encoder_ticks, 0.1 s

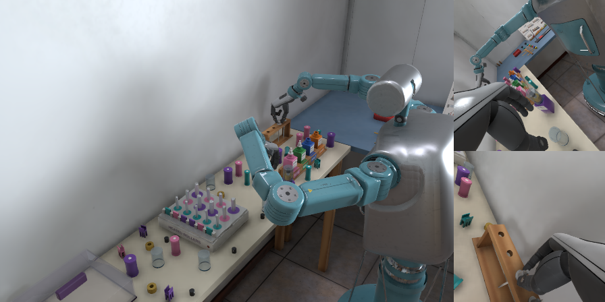R joints 109 38 -95 64 96 -54 -2, 708 -246 919, 0 0 -100, 89 46 0, 2, tips 15 35 125, 16 59 126, 6 44 74. L joints 107 66 -73 105 124 -83 -46, 458 250 998, 0 0 -100, 0 100 0, 52, tips 15 -14 125, 21 -81 126, 4 -80 126. Torso joints 189. Base. Camera -172 1290 1784, 53 -68 -50, -80 -60 -2
3293,2480,968,2777,3136,1437,2028,2,15,35,125,16,59,126,6,44,74,3263,2794,1214,3240,3458,1102,1520,52,15,-14,125,21,-81,126,4,-80,126,189,0,0,2048

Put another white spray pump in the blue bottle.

3293,2480,968,2777,3136,1437,2028,0,16,49,120,18,46,121,6,44,71,3263,2794,1214,3240,3458,1102,1520,52,15,-13,125,21,-81,126,4,-80,126,189,0,0,2048
